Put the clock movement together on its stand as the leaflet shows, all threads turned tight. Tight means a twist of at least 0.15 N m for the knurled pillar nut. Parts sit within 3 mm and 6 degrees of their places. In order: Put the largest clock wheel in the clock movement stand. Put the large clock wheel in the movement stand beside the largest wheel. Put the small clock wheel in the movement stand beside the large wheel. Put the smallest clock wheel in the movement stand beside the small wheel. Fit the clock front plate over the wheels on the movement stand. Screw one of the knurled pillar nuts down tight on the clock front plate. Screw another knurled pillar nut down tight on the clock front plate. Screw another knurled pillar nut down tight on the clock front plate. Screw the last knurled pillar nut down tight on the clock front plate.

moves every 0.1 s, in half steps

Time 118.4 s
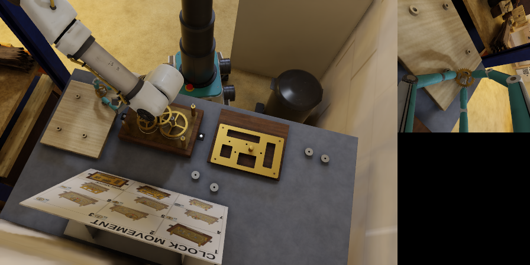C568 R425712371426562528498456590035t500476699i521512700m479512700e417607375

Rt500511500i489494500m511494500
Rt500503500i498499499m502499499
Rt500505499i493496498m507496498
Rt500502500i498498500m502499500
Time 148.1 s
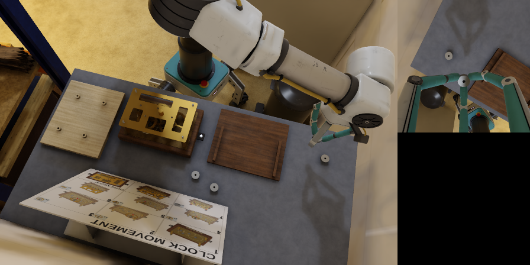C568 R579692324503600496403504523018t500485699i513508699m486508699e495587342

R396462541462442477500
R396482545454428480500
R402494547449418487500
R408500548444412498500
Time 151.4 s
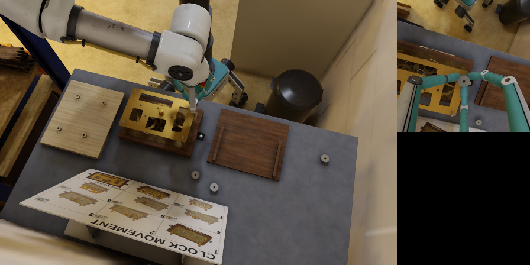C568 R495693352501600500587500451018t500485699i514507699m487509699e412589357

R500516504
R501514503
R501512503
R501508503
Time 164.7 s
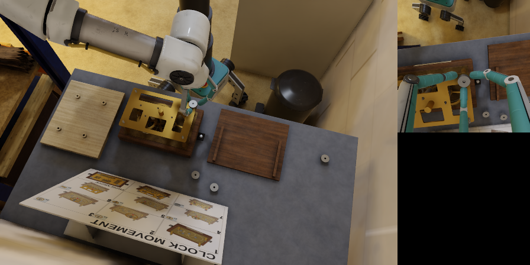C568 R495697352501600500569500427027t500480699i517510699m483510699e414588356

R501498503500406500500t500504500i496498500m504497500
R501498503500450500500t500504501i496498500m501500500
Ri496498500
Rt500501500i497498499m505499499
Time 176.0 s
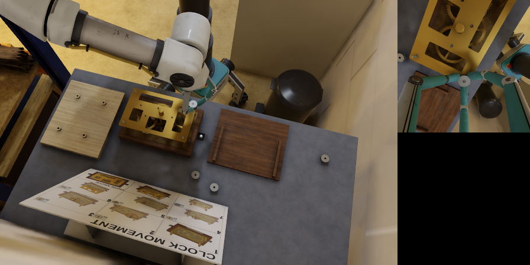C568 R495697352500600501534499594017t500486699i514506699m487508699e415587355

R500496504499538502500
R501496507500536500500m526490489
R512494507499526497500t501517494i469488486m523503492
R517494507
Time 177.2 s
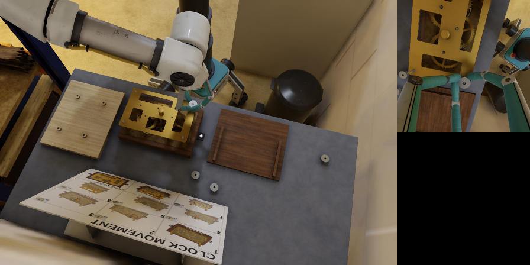C568 R494697352499600500554500584018t500486698i514507699m490486694e415587355

Rt500501499i499503499m500503500
Rt500493500i505505499m490511502
Rt500484501i513508500m485519504
Rt500482501i514507500m481523505
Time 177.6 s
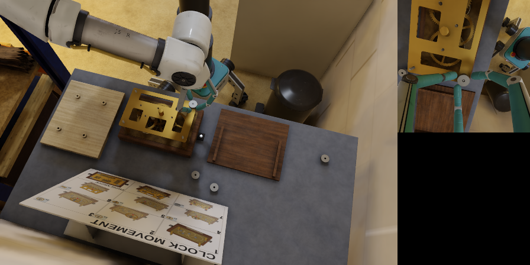C568 R496697352500600501554500584035t500474698i521514698m479500697e415588355

Rt500490501i508503501m491520503
Rt500500501i502499501m498511502
Ri499498501
hold
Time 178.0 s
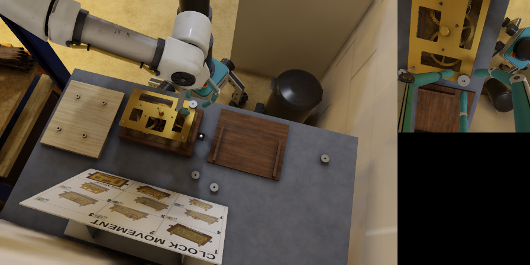C568 R495697352500600501554500584047t500471700i526515700m474515700e415587355

Rm501500500
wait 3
R500496504
hold
hold
R500496504
hold
hold
Rt500505500i496497500m504497500
hold
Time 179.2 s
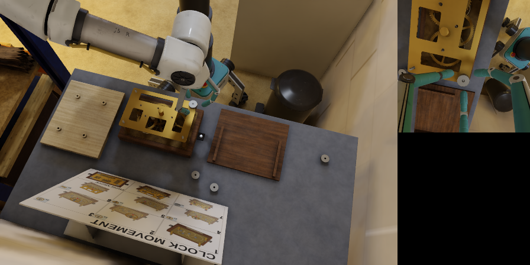C568 R495697352500600500554500584044t500472700i525514700m475515700e415587355

Rt500505500i495498500m504497500
Rt500501500i499500500m501500500
Rt500507499i491495498m509496498
Rt500502500i498499500m502499500
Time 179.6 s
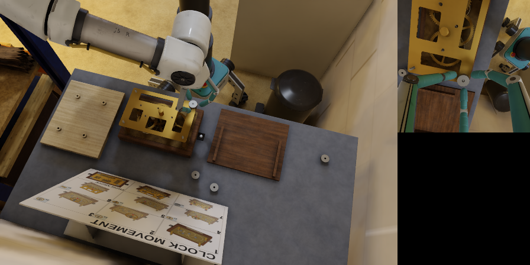C568 R495697352500600500554500584028t500479699i517510699m482511699e415587355

Rt500506498i492495498m507496498
Rt500498501i503501501m498501501
R500498504498476499500
R500498504498432499500t500497501
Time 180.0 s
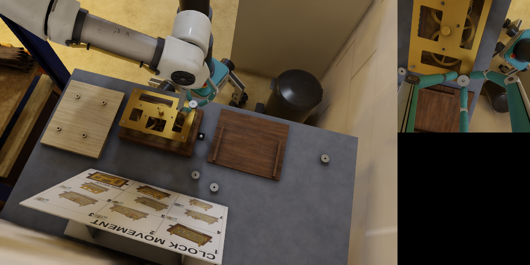C568 R495697352500600500548500588029t500479700i518510699m482511699e415587355

R500498504500392500500
R499496502500370500500
R499498502500364500500
R499496502500362500500
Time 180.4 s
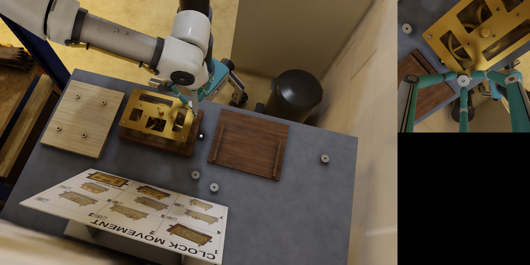C568 R495697352500600500476500597030t500478699i519510699m481511699e415587355

R500498504500386500500
R501496503500430500500
R501498503500470500500
hold
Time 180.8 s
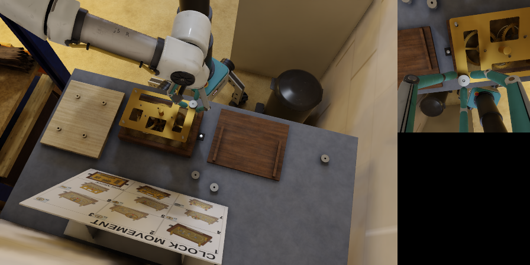C568 R495697352500600501439500579030t500478699i519510699m481511699e415587355

R500498504
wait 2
R499498502
Rt500505500i496498500m504498500
hold
Rt500505500i496498500m504498500
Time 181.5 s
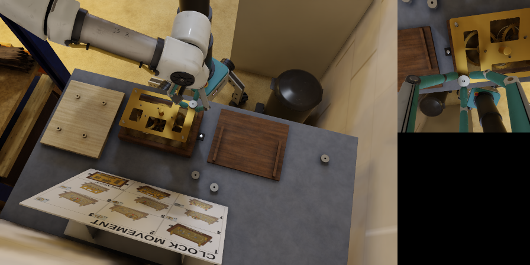C568 R495697352500600501439499579024t500482699i516509699m484509699e415587355

Rt500505500i496498500m504497500
Rt500500499i495498500m504497500
Rt500503499i497498499m503498499
Rt500507497i491495496m508495496
Rt500513496i486492494m514492494
R501498503498508499500t500513496i485491494m516491494
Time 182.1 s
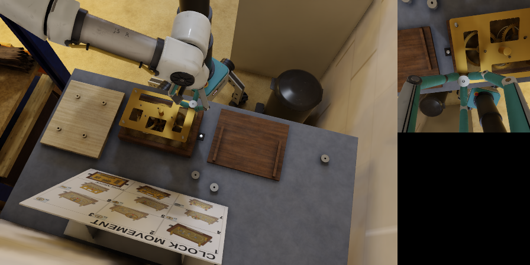C568 R495697352500600501439499579019t500484699i514507699m486508699e415587355

R501498503498522499500
R500498504500528500500i485492494
Rm515490494
R500498504500510500500i484493494
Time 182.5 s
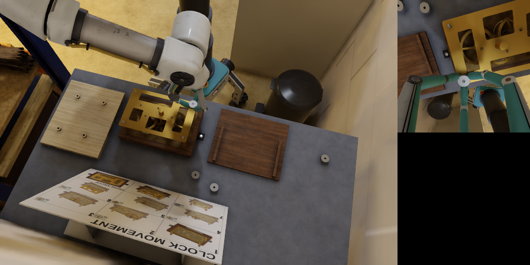C568 R495697352500600501450500587018t500485699i514507699m487509699e415587355

hold
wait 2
Rt500518494i476488490m521485490
R500498504500502500500t500523491i470485486m528481486
R500498504500512500500i469485485
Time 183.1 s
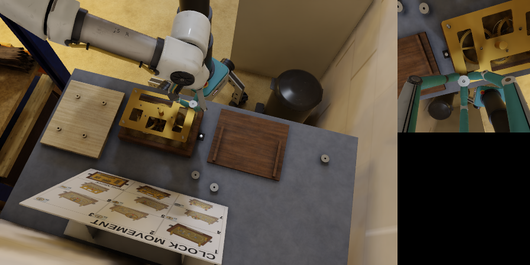C568 R495697352500600500451500587018t500485699i514507699m487508699e415587355

R501498503500524500500t500523491
R500496504500532500500
R500496504500534500500
R500496504500524500500
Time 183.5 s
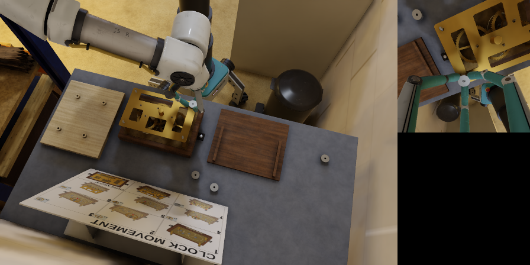C568 R495697352500600500465500594017t500485698i515506699m489510699e415587355

Ri467487485m525479486
hold
Ri466489485m524477486
hold
R498496504500502500500
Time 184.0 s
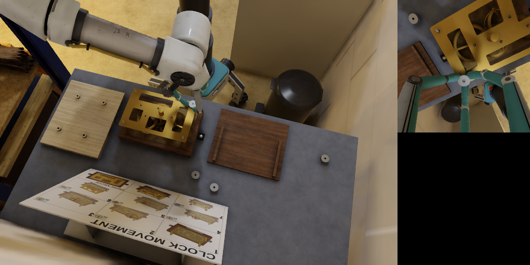C568 R495697352500600500470500595017t500485698i515505699m489510698e415587355

R498496504500514500500i466490485m523476486
R498498504500526500500
R499498502500534500500
R499496502500538500500i465492485m523475486
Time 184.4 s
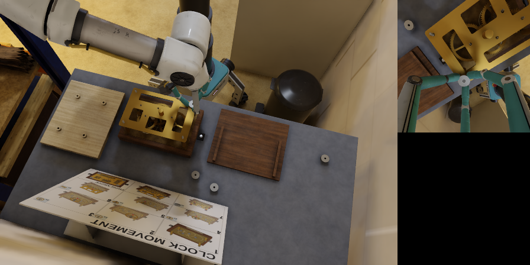C568 R495697352500600501483500599017t500485698i515504699m490511698e415587355

R500496504500538500500m522474486
R500496504500536500500i464494485m521472486
R500496504500526500500
Ri467497487m521469486
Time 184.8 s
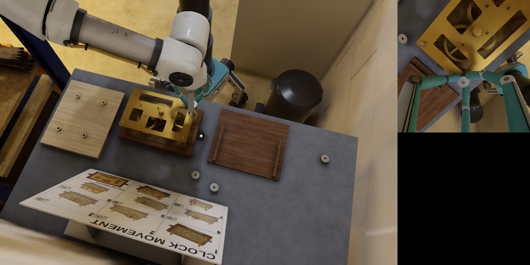C568 R495697352500600501502499600016t500486698i513502698m489512699e414587355

hold
Rt501522492i467500487m521467485
Rt501522492i466500487m520466485
R505496504498502499500
R506496502498512499500i466501487m520465484
R506496502498522499500
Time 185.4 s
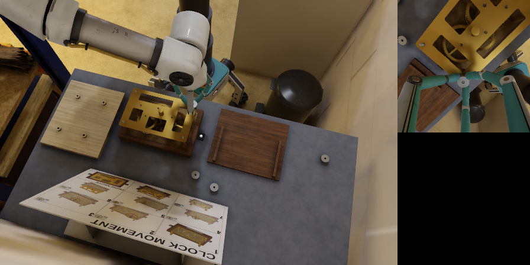C568 R495697352500600500503500600016t500485698i512503698m489512699e414587355

R506496502500530500500t501523491i466503487m519464484
R506496502500532500500
R506496502500532500500t501523491i466505487
R506496502498532499500
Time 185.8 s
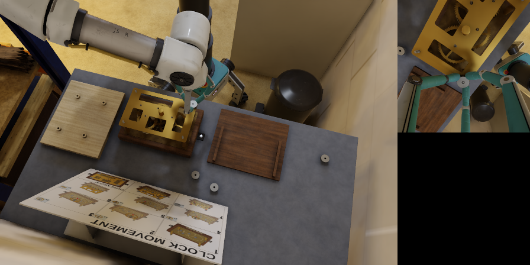C568 R495697352500600501521500598016t500486698i512503698m489512699e415587355

hold
R506496502499514497500
hold
hold
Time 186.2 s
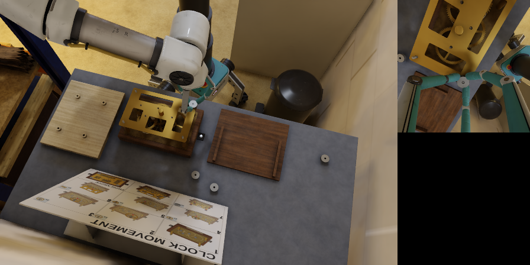C568 R495697352500600500531500595016t500485698i512503698m489512699e414586355

Rt501522492i466504488
hold
R506496501500506500500
R506496501500512500500
hold
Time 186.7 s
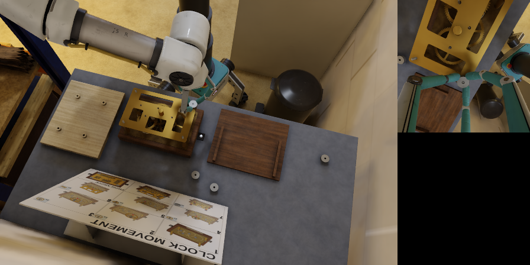C568 R495697352500600501534499594016t500485698i512503698m489512699e415587355

hold
hold
hold
R506496501498508499500
R506496501498512499500
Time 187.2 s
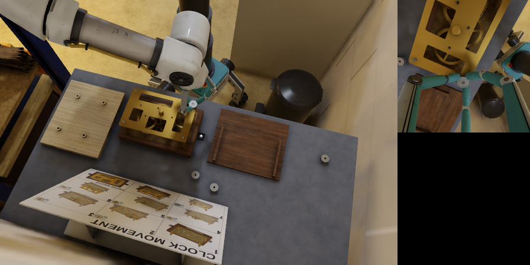C568 R495697352500600501535499594016t500485698i512503698m489512699e415587355

R506496501498512499500
hold
hold
hold
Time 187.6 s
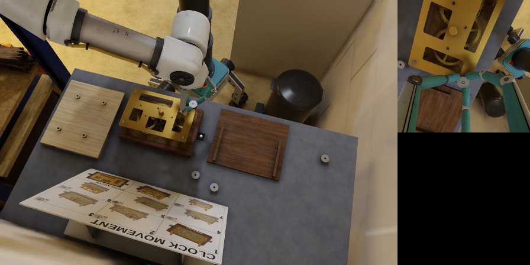C568 R495697352500600500540500592016t500485698i512503698m489512699e415587355

Rt501517494i476497491m519476488
Rt500506498i491501498m506491497
Rt500499500i500501500m499500500
Ri500502500m497499500
Rt500498500i500502500m496499501
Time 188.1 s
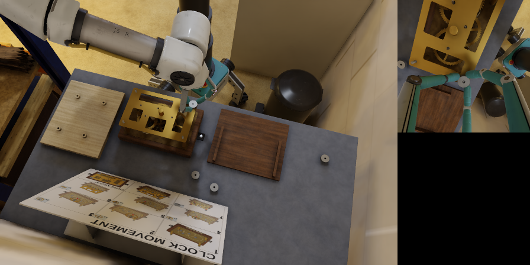C568 R495697352500600500540500591021t500484698i516502699m489515699e415587355

Rt500498500i500503499m497500500
Rt500494500i503506500m495501500
Rt500495501i504508500m494500500
Rt500496501i504509501m495499501
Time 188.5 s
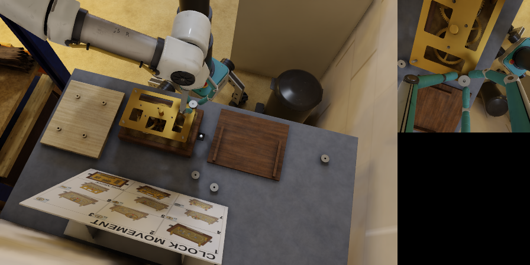C568 R495697352500600500541500591030t500479699i519508699m483514699e415587355

R500498504t500498501i502504501m497498501
R500496504
R503482503t500499500m499499500
R511466500496500498500
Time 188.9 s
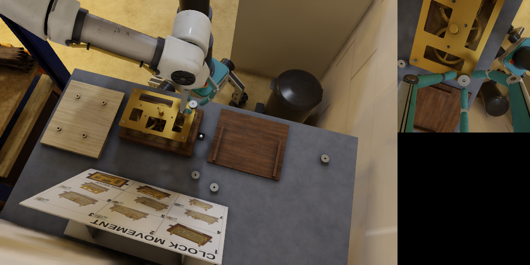C568 R496696352500600500541500591034t500477700i521512699m480513700e415587355

R535454493487496495500
R562450487474492489500
R581462482461486484500
R588476481450482479500
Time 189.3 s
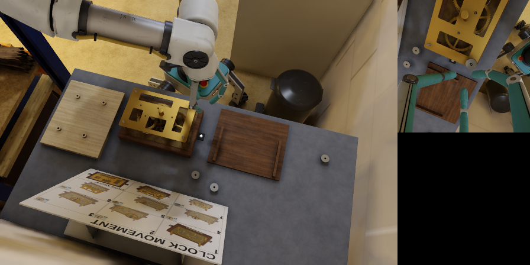C568 R502690349504600491538507592035t500476699i521512700m480512700e416589354

R586490482443480476500
R583498483440476472500e522538490
R582502485440474472500e522540490
R583502483441470475500e525546491
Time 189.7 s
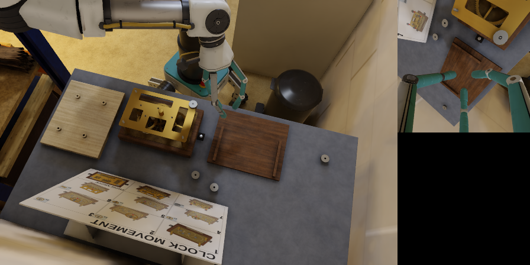C568 R520688343524588458528535589035t500476699i521512700m480512700e421597352

R589502479444468478500e533558494
R598502474448464484500e535562495
R609502468457462495500e545560491
R616498462466460507500
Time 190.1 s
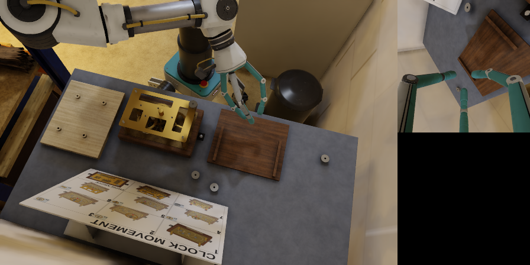C568 R537687337542569441515558580035t500476699i521512700m480512700e428608351

R620496458479460519500
R620496458491460527500
R614494457507462535500
R609490459521466544500
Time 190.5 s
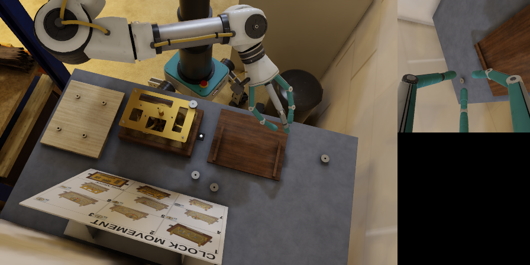C568 R556688331546569444492566575035t500476699i521512700m480512700e441616348

R601488460534468549500
R598488463539472551500
R595490464542474550500
R592492467542476548500
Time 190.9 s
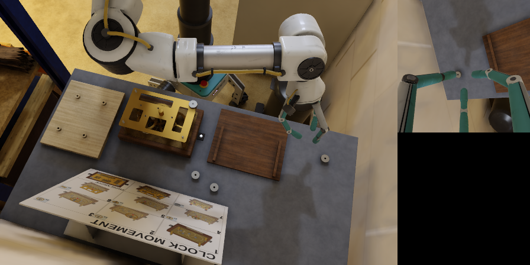C568 R574688324528591470459540582035t500476699i521512700m480512700e465618344

R589498468540480543500
R584506471536484537500
R576524474530488532500
R566554478522492525500
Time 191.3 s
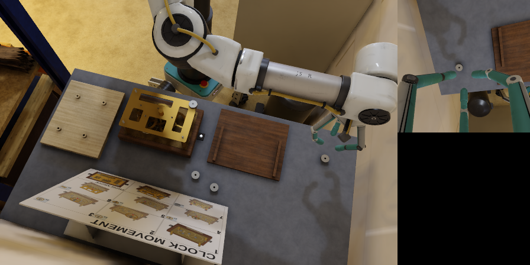C568 R588690320507600494444509582035t500476699i521512700m480512700e496617348

R548580484513494516500
R524592490
R504582495
R494560498
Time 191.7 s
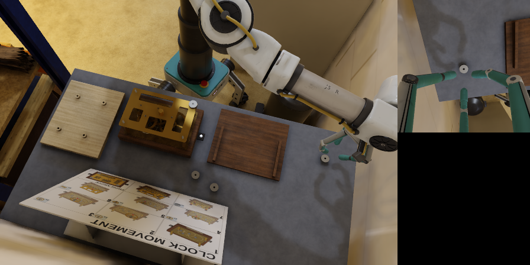C568 R594704319499600501441499581035t500476699i521512700m480512700e513618355

R496534500
R497516501
hold
hold
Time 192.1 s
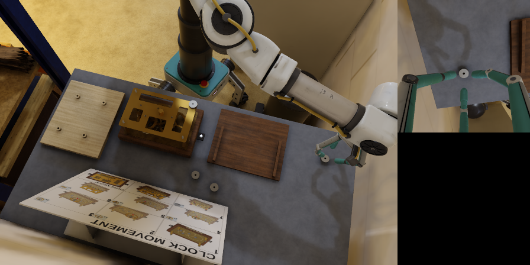C568 R594709318500600500441500581035t500476699i521512700m480512700e514620356

hold
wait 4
R498494504
hold
hold
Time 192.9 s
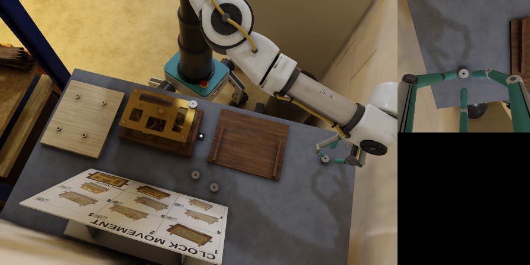C568 R594709318500600500441500581035t500476699i521512700m480512700e513620356

hold
R498504504
R498512504
R498524504
R498530504
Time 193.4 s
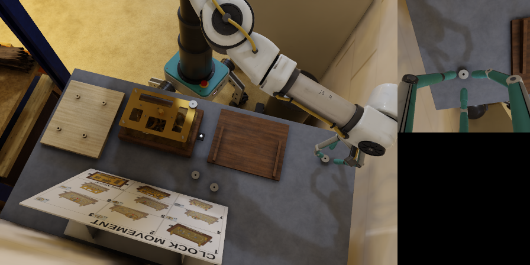C568 R594711318500600500441500581035t500476699i521512700m480512700e514620357

R498534504
R498534504500500500500
R498532504
R498526504t500503500i498498500m503498500
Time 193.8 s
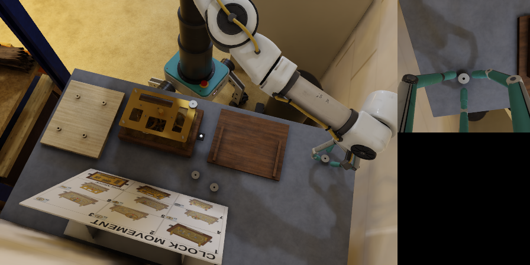C568 R594717318500600500441500581035t500476699i521512700m480512700e516622359

R498518506t500505500i496497500m505497500
R498508504i496497500
R498502504t500505500i496498500m505497500
Rt500505500i496498500m505497500
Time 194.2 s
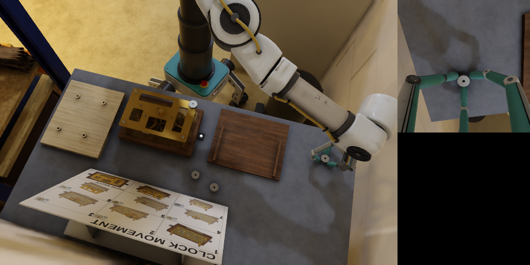C568 R594720318500600500441500581024t500482699i516509699m485509700e518623360

Rt500505500i496498500m505497500
Rt500499500i499500500m500499500
Rt500504498i494497497m506495497
Rt500509496i488493495m512492494
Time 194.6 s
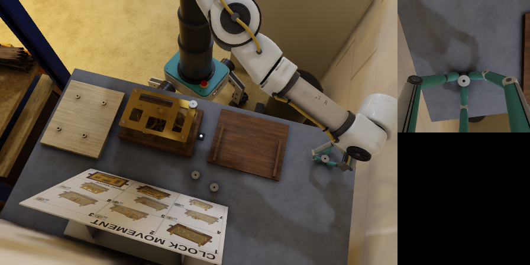C568 R594720318500600500441500581021t500483700i515508700m486508700e518623360

Rt500514495i484491494m517490493
R498494504t500513496
R498480504
R498460504
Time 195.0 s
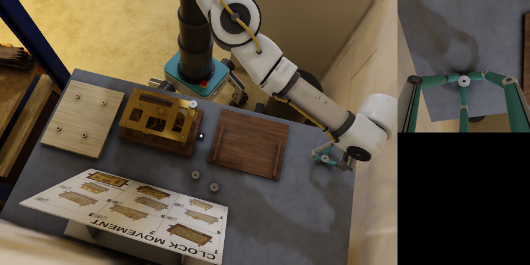C568 R594720318500600500441500581018t500485699i514508699m487508699e517623360

R498426504t500509497i487493495m513492495
R498396504t500507498i490494496m511493496
R496376505
R489372506500498500500
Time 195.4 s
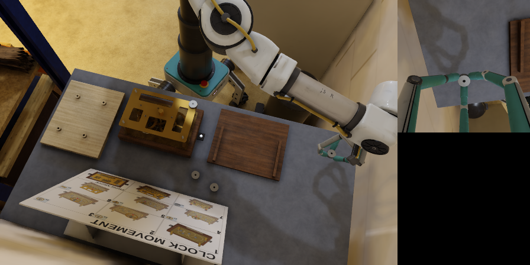C568 R594705318500600500441500581018t500485699i514508699m487508699e512618355

R468394508492492492500t500508498
R443420511484482487500
R422448515474472480500
R411468516464462476500t500510497i488494496m512492495
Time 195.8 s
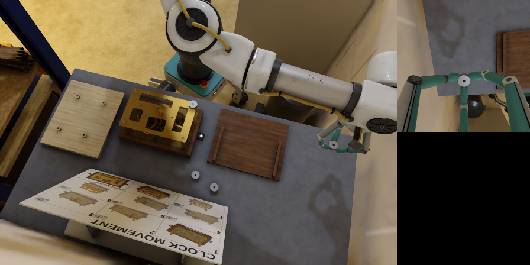C568 R587690318507599491435511575018t500484699i514508699m487508699e494615347

R409484520454452474500t500511496i485492495m514490494
R410494523447444477500t500512496m515490494
R413498526438438482500
R415500527432434491500
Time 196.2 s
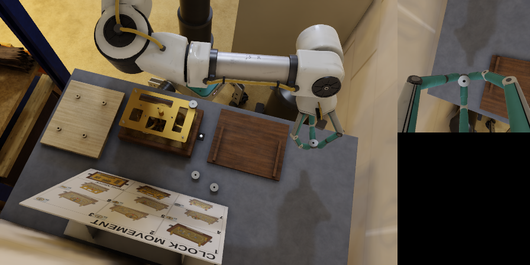C568 R572688319527591467420540545018t500485699i514508699m487508699e464614343

R415502527428430502500i485491494
R416502525427430514500
R414502522425430529500
R414502518426430542500
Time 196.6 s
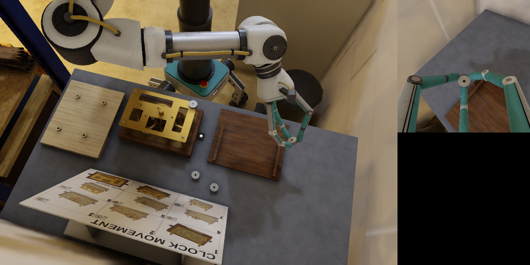C568 R559687321542573446410543490018t500485699i514508699m487508699e444609345

R415502516431430555500t500508498i489494496m511493496
R416498514439430567500t500507498
R415498512446432577500
R415496510450432583500t500509498
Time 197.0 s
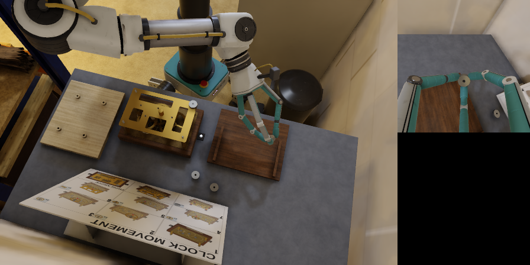C568 R546687322543565437415505448018t500484699i514508699m487508699e434604347

R415496510457430586500t500510497i487493495m513492495
R415494510469430589500t500511496i486492494m515491494
R416494508481430590500t500512496i485491494m515490494
R420492505497430588500
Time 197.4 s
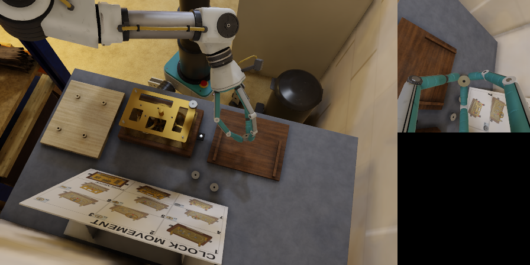C568 R531687323535569437453454424018t500485699i514508699m487508699e426597349

R422492504511430583500
R428490502524430576500m516490494
R428490502532430568500
R426490501540432558500
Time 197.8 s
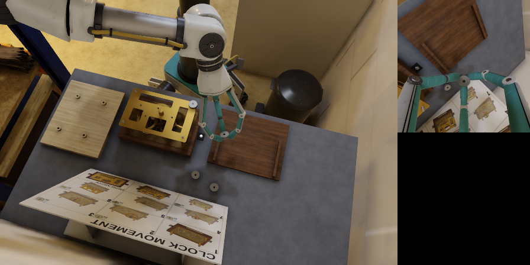C568 R514688325518588457519454413018t500485699i514508699m487508699e419591353

R422492499546434550500
R417494502549438538500
R414498503548446529500
R415504505540458519500t500510498i487493496m513491495
